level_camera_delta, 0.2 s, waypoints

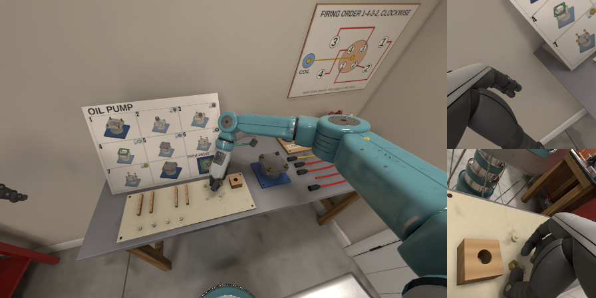R -11 472 302, 0 100 0, -47 0 -88, 11, tips 17 28 107, 18 66 108, 7 44 74. L -473 330 116, 0 100 0, 25 0 -97, 96, tips 15 12 123, 21 -106 124, 4 -106 125. Base. Head -14 44. Camera 481, 0 70 71, 100 0 0

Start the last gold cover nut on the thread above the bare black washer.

R500512501500500500501t500500500i499500500m499500500 L500500500 B500500500
